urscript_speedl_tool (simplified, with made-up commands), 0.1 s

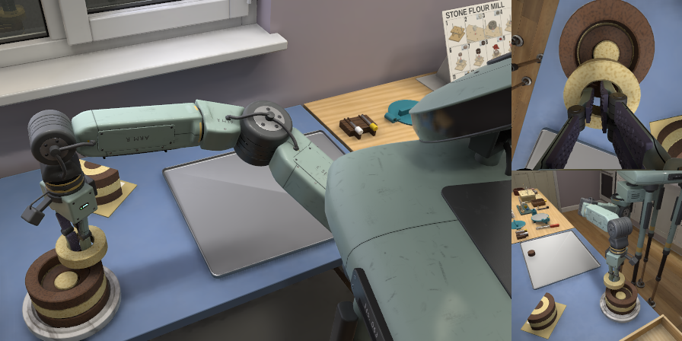R -314 719 673, 1 100 0, -79 1 62, 9. Base. Camera 872, 1 62 78, 100 -2 0

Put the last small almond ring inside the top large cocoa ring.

speedl(in_tool([0.117, 0.018, 0.033, 0.00, 0.00, 0.00]), a=5)
rq_move(234)
set_base([0.000, 0.000, 0.00])
